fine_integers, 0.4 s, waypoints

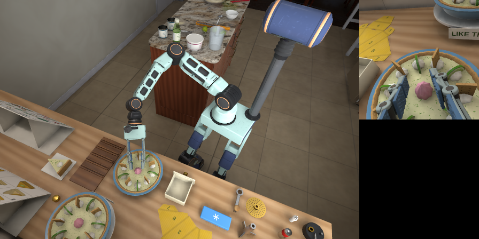R 561 -165 91, 60 54 -59, 67 -74 0, 41. Base. Camera 806 234 979, -51 -35 -78, -60 80 3
56122,-16502,9145,-23744,-9133,-12036,4066,0,0,0

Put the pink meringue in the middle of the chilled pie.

52723,-15298,15145,-23744,-9140,-12021,8066,55,8,1
